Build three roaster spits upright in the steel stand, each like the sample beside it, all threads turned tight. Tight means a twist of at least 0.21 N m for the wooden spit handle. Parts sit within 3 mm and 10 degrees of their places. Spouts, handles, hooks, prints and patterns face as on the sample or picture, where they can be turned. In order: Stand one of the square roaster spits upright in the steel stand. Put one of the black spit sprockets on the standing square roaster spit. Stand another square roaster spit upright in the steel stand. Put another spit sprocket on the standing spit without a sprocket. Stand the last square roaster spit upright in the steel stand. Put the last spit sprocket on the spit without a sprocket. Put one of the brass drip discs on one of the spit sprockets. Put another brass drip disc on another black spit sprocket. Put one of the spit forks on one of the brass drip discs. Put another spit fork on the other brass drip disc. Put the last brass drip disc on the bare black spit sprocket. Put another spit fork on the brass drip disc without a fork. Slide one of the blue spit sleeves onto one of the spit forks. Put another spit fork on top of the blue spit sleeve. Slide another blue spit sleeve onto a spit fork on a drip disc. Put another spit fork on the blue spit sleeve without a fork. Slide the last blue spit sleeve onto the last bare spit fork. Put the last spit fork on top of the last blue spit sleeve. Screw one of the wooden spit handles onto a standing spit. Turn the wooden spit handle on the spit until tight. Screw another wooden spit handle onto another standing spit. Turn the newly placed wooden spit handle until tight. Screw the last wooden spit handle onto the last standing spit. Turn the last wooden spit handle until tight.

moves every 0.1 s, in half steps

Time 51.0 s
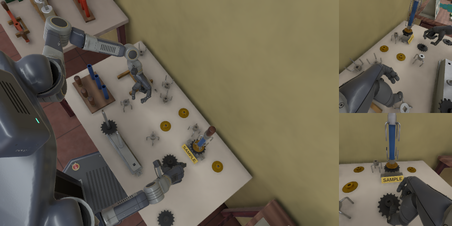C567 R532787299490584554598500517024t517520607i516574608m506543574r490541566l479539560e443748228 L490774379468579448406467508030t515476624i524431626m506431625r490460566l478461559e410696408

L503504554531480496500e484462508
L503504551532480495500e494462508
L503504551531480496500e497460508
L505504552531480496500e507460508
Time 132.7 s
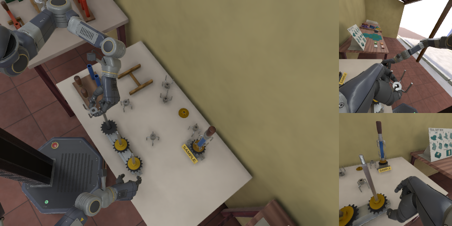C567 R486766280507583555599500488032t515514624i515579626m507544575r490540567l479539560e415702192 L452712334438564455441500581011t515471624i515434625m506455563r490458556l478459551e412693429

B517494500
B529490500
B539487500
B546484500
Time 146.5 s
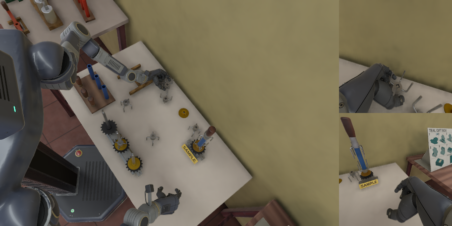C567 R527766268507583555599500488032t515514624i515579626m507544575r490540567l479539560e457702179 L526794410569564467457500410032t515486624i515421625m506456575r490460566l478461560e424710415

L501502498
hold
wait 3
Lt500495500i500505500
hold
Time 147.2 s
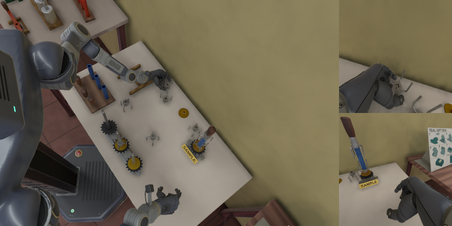C567 R527766268506583555599500488032t515514624i515579626m507544575r490540567l479539560e457702179 L526794410569564467457500410029t515483625i515423625m506456575r490460566l478461560e424710414

Lt500495500i500505500
Lt500496500i500505500
Lt500496500i500505500
Lt500496500i500505500
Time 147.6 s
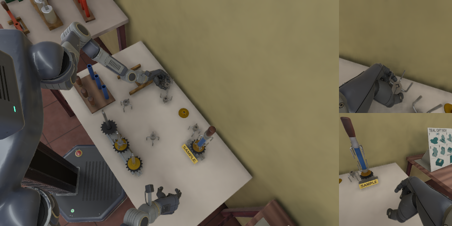C567 R527766268507583555599500488032t515514624i515579626m507544575r490540567l479539560e457702179 L526794410569564467457500410020t516478625i515429625m506456575r490460566l478461560e424710414

Lt500496500i500505500
Lt500495500i500505500
Lt500495500i500505500
Lt499495500i499501500
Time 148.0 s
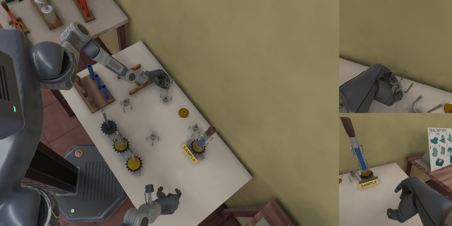C567 R527766268507583555599500488032t515514624i515579626m507544575r490540567l479539560e457702179 L526794410569564467457500410014t516474625i515433626m506456575r490460566l478461560e424710414

Lt500496499i500505499m500500499r500500499l500500499
Lt501489497i502513497m500500497r500500497l501500497
Lt502482494i503520493
Lt502481494i503520493m500500497r500500497l501499497
Lt502480494i503520493m500500497r500500497l501500497
Lm500500497r500500497l501500498
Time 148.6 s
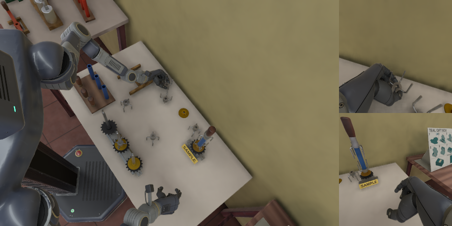C567 R527766268506583555599500488032t515514624i515579626m507544575r490540567l479539560e457702179 L526794410569564467457500410012t515473624i515436625m507456571r490460562l479460556e424710414

Lm500500497r500500497l500500498
Lm500500497r500500497l500500498
L498486499
L498468499m500500497r500499498l500499498
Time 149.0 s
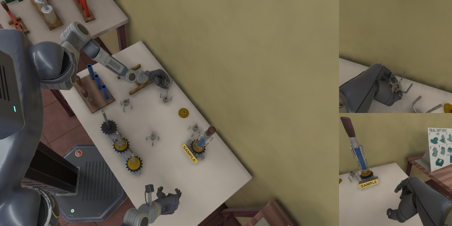C567 R527766268506583555599500488032t515514624i515579626m507544575r490540567l479539560e457702179 L526793410569564467457500410012t515473624i516436625m507456567r490460559l479461553e424709415

L498448493500504500500
L498434482500512500500m500500497r500499498
L501428470500520500500
L502426460500526500500m500499498r499499499l500499499
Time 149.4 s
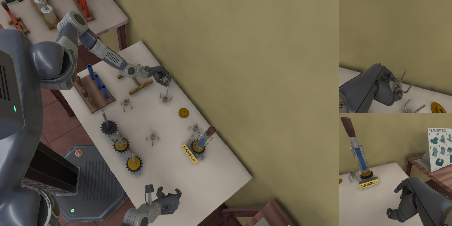C567 R527766268506583555599500488032t515514624i515579626m507544575r490540567l479539560e457702179 L526782408567564463452500412012t515473624i516436625m507456564r490459557l479460552e423698419

L502426456501530498500
L501430453501532498500
L501434451500532500500r500498499
L503436448498534499500
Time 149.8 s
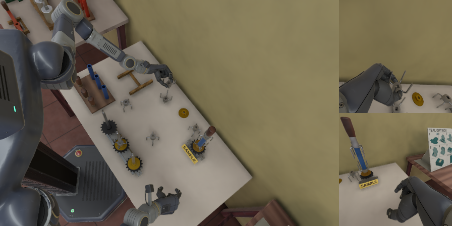C567 R527766268506583555599500488032t515514624i515579626m507544575r490540567l479539560e457702179 L527767397557565449433500426012t515473624i516436625m507455562r490458556l478459551e420688422

L503436446498536499500
L503438446500536500500
L503438446500536500500
L502440445498536499500
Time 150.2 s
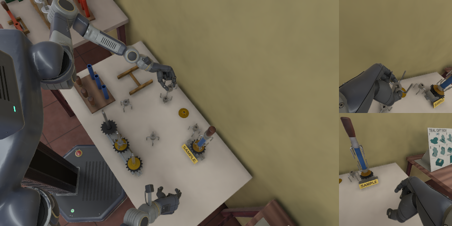C567 R527766268507583555599500488032t515514624i515579626m507544575r490540567l479539560e457702179 L527751384538565434414500450012t515473624i516436625m507455562r490457556l478459551e416687422

L500442442498538499500
L499446442500538500500
L496450438500536500500
L494452438498536499500e528498504
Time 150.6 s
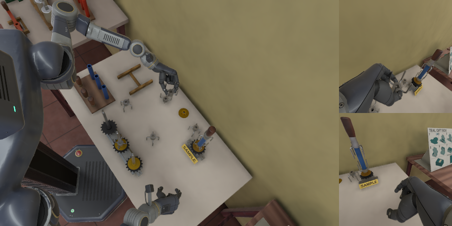C567 R527766268507583555599500488032t515514624i515579626m507544575r490540567l479539560e457702179 L526740370518565426403499476012t515473624i516436625m507455562r490457556l478459551e418690421

L492456437499538497500
L489460438501538498500
L485464437500536500500
L482468433500536500500e547496501
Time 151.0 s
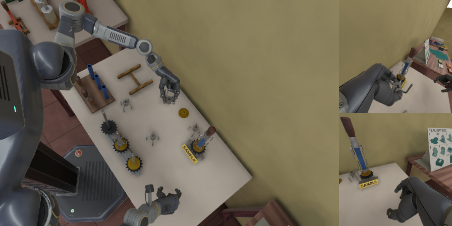C567 R527766268507583555599500488032t515514624i515579626m507544575r490540567l479539560e457702179 L523731356497565424400500504012t515473624i516436625m507455562r490457556l478459551e425690422

L481472433498538499500e549496499
L479474432498538499500
L477478431500536500500
L473480430500536500500
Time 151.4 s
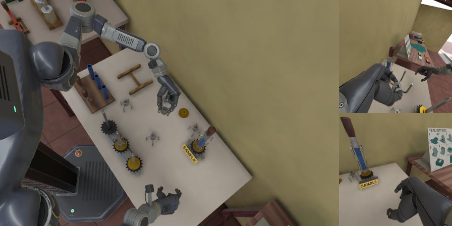C567 R527766268506583555599500488032t515514624i515579626m507544575r490540567l479539560e457702179 L518725341475565428405500532012t515472624i516436625m507455562r490457556l478459551e436689421

L469484430500538500500e557500490
L467488430500538500500e561498487
L466492427500536500500e562500483
L462496426500536500500e564500479
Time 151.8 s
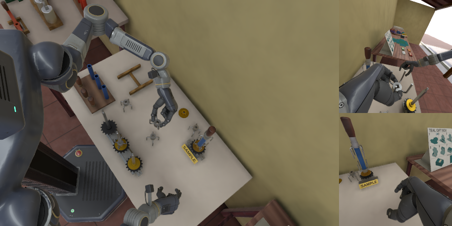C567 R527766268506583555599500488032t515514624i515579626m507544575r490540567l479539560e457702179 L511723326456565438419500558012t515472624i516436625m507455562r490457556l478459551e449689419

L461496428500536500500e563506475
L462498430499534502500e562506472
L467498440497528501500t503480494e553504473
L476498457498522499500
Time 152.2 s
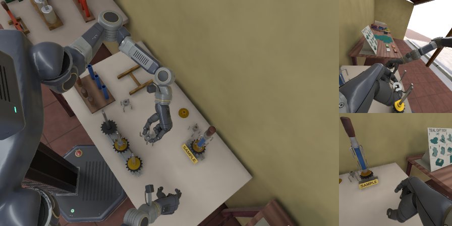C567 R527766268506583555599500488032t515514624i515579626m507544575r490540567l479539560e457702179 L503723313442564450434500575012t515472624i516436625m507455562r490457556l478459551e462690413

L484498475500512500500
L493500491500504500500
L496500499
hold
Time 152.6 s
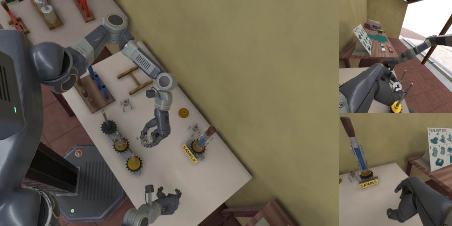C567 R527766268507583555599500488032t515514624i515579626m507544575r490540567l479539560e457702179 L501723308438564454441500580012t516472624i516436625m507455562r490457556l478459551e465690411

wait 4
L497500501
hold
hold
hold
L483500489
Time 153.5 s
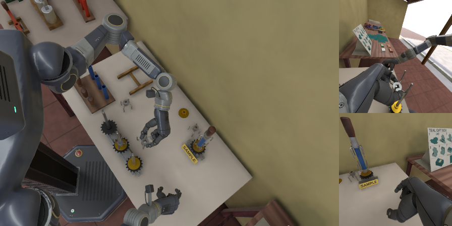C567 R527766268506583555599500488032t515514624i515579626m507544575r490540567l479539560e457702179 L500723308438564454440500580012t516472624i516436625m507455562r490457556l478459551e465690411

L467502475501498498500
L457502467501496498500
L455504466501496498500e499492504
L460508470e502496501
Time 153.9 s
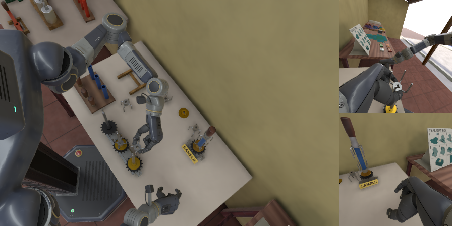C567 R527766268507583555599500488032t515514624i515579626m507544575r490540567l479539560e457702179 L492724302440565453439500579012t516472624i516436625m507455562r490457556l478459551e465690411

L471514476498498499500e503500499
L483520487498498499500e501508496
L494526498
L497530501
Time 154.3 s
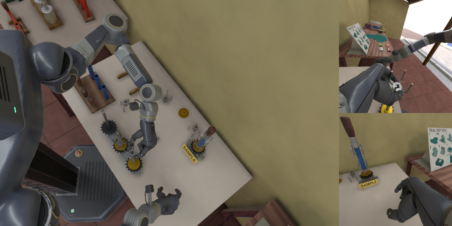C567 R527766268506583555599500488032t515514624i515579626m507544575r490540567l479539560e457702179 L489729298441565452438501578012t516472624i516436625m507455562r490457556l478459551e465692411

L497534501
L497546501
L497562501e495532492
L498578499
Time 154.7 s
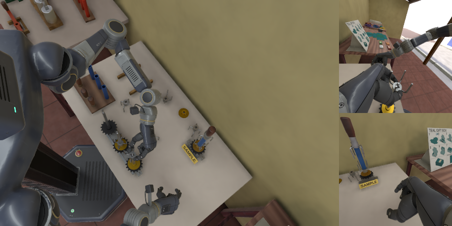C567 R527766268507583555599500488032t515514624i515579626m507544575r490540567l479539560e457702179 L489739298441565452438501578012t516472624i516436625m507455562r490457556l478459551e463698410

L498588499
L497594501e488554481
L497594501e489550479
L498584499
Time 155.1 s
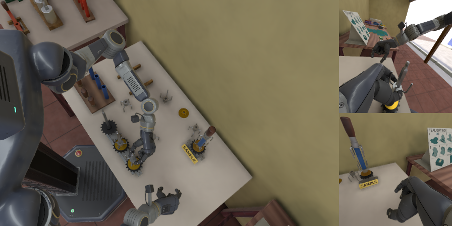C567 R527766268506583555599500488032t515514624i515579626m507544575r490540567l479539560e457702179 L489760298441564452438501578012t516472624i516436625m507455562r490457556l478459551e460710405

L498572499
L497554501
L497534501
L497514501
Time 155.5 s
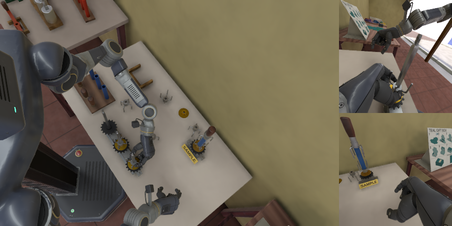C567 R527766268506583555599500488032t515514624i515579626m507544575r490540567l479539560e457702179 L489773298441565452438501578012t516472624i516436625m507455562r490457556l478459551e458718401

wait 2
L500500500t501490498i501510498
Lt500501500i500501500
Lt500501500i500499500
Lt500502500i500498500
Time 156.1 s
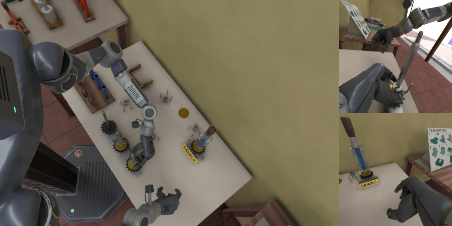C567 R527766268507583555599500488032t515514624i515579626m507544575r490540567l479539560e457702179 L489773298441565452438501578015t516475624i515434626m507455562r490457556l478459551e457718401

Lt500503500i500496500
Lt499508500i500491500m500501503r500501502l500501501
Lt499514500i500486500m500501507r500504503l501503503
Lt500511500i500488500m500502507r500501505l501502505
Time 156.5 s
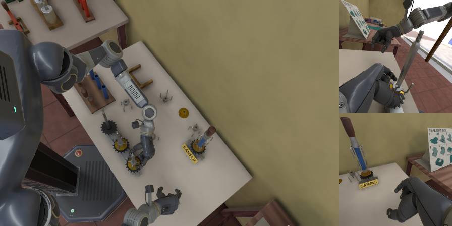C567 R527766268506583555599500488032t515514624i515579626m507544575r490540567l479539560e457702179 L489773298441565452438501578027t515483624i515424626m507456566r490459558l478460552e458718401

Lt500506500m500500506r500501503
L499498502m500500505r500499505l500500503
L512494513
L531490527l500500502e511488504
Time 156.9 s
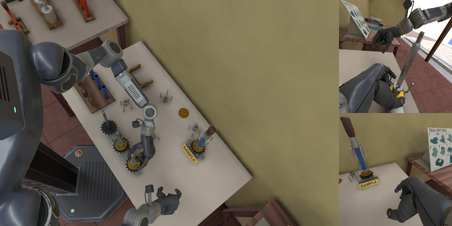C567 R527766268507583555599500488032t515514624i515579626m507544575r490540567l479539560e457702179 L490773299441565452438501578036t515489624i515418626m507457573r490459563l478461557e458718401

L545486539r500500502
L554484544l501500502
L547486539r500501501
L534490528r500501501
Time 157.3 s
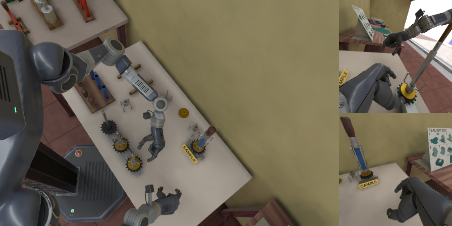C567 R527766268506583555599500488032t515514624i515579626m507544575r490540567l479539560e457702179 L501770308441565452438501578036t515489624i515418626m507457574r490459565l479461559e460715402

L518494515m499500501
hold
hold
hold
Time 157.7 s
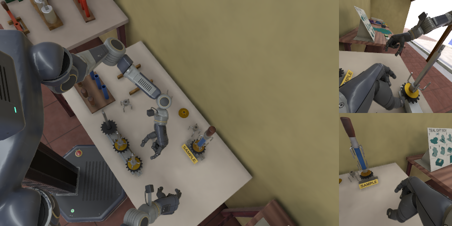C567 R527766268507583555599500488032t515514624i515579626m507544575r490540567l479539560e457702179 L503769310441565452438501578036t515489624i515418626m506457574r490460566l479461559e461715402

Le497506497
Le483526487
L498500499e472546479
Le469550473
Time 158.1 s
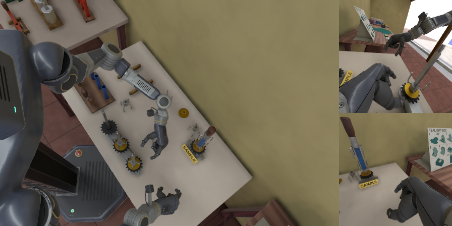C567 R527766268506583555599500488032t515514624i515579626m507544575r490540567l479539560e457702179 L503770310441565452438501578036t515489624i515418626m506457574r490460566l479461559e457720399

Le470550467
Le471548463
Le481534471
hold
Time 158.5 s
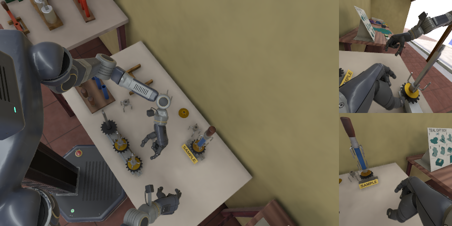C567 R527766268506583555599500488032t515514624i515579626m507544575r490540567l479539560e457702179 L503770310441565452438501578036t515489624i515418626m506457574r490460566l479461559e451730393

hold
hold
Lt500502500i500498500
Lt500508501i500491501
Lt500516501i500483500
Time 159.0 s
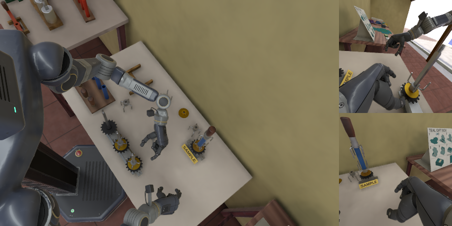C567 R527766268507583555599500488032t515514624i515579626m507544575r490540567l479539560e457702179 L503770310441565452438501578045t515494625i515411626m506457574r490460566l479461559e451730392

Lt500519499i500482498
Lt500514497i500488497
Li500494498
hold
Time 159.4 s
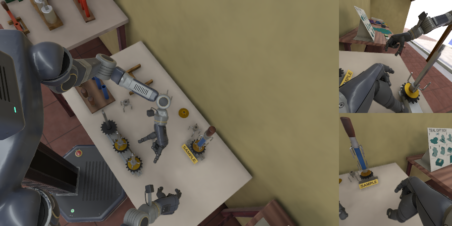C567 R527766268507583555599500488032t515514624i515579626m507544575r490540567l479539560e457702179 L503770310441565452438501578070t515511623i515395624m506457574r490460566l479461559e451730392

hold
L502494507502492501500t500497501i500504501
L507490515502484501500t500485501i500516501
L510488523504476501500t500484499i500517497
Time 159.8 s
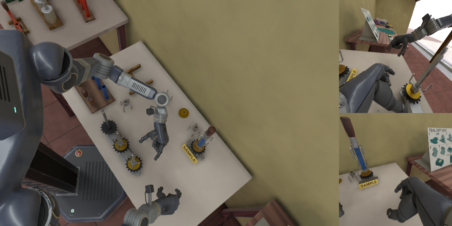C567 R527766268506583555599500488032t515514624i515579626m507544575r490540567l479539560e457702179 L505768312445565448432500573055t515502624i515406625m506457574r490460566l479461559e449730393

L515486529504470501500t500487495i500514492
L516484532504468501500t500490489i501512483
L517486534506466502500t501489485i501511487
L519486535506464502500t501489488i500503493
